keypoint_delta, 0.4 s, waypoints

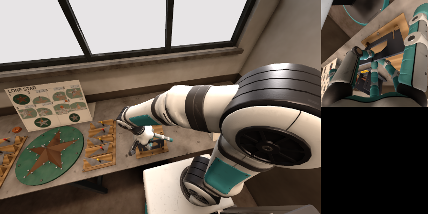R -54 619 282, 27 96 6, -22 0 97, 12, tips 0 -14 144, 109 -35 133, 8 11 145, -9 12 144, -112 -36 130. Base. Camera 750, 0 76 65, 100 0 0

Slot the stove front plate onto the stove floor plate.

R500502500501500496499500504t500496502i504499496m502503502r498502502l500499500 B500500500
